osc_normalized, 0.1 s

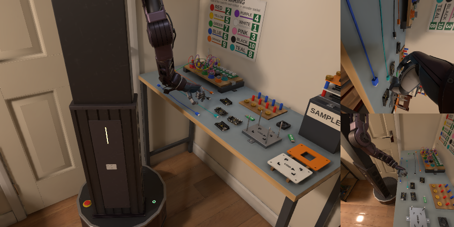R -15 -418 849, -56 -49 -67, 64 -77 3, 12, tips 14 23 90, 15 57 92, 6 37 63, -9 34 55, -18 33 50. Base. Camera -1058 -228 1446, 85 -4 -53, -4 -100 1

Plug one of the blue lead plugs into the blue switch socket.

[-0.032, 0.014, -0.042, 0.000, 0.016, 0.018, 0.72, 0.000, 0.000, 0.000, 0.000, 0.000, 0.000, 0.000, 0.000, 0.000, 0.000, 0.000, 0.000, 0.000, 0.000, 0.000, 0.000, 0.000, 0.000]
